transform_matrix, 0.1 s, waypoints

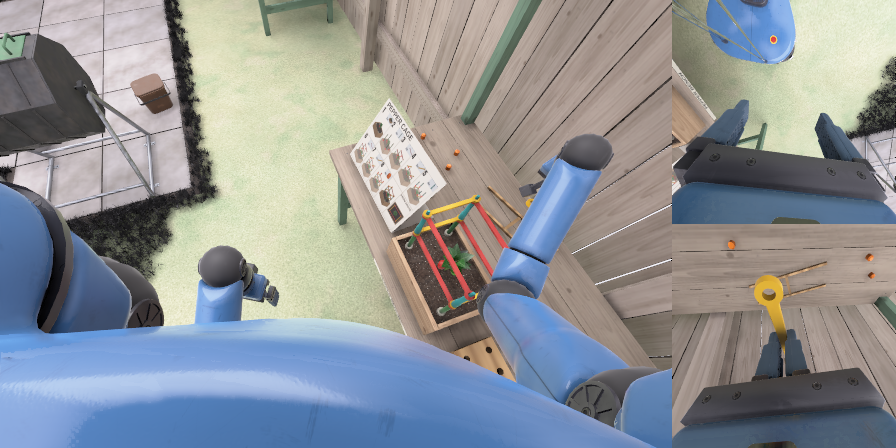R 601 -453 1105, 30 -35 -89, 77 64 0, 11. L 211 238 1019, 0 0 -100, 0 100 0, 94. Base. Camera 91 12 1738, 44 9 -90, 19 -98 0
right matrix: -0.570 0.766 0.299 0.601 0.681 0.643 -0.351 -0.453 -0.460 0.003 -0.888 1.105; gripper: 0.011
left matrix: -1.000 0.000 0.000 0.211 0.000 1.000 0.000 0.238 0.000 0.000 -1.000 1.019; gripper: 0.094
base: 0.000 0.000 0.000

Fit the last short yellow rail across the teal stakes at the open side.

right matrix: -0.548 0.787 0.283 0.551 0.699 0.616 -0.362 -0.429 -0.459 0.000 -0.888 1.103; gripper: 0.000
left matrix: -1.000 0.000 0.000 0.212 0.000 1.000 0.000 0.238 0.000 0.000 -1.000 1.019
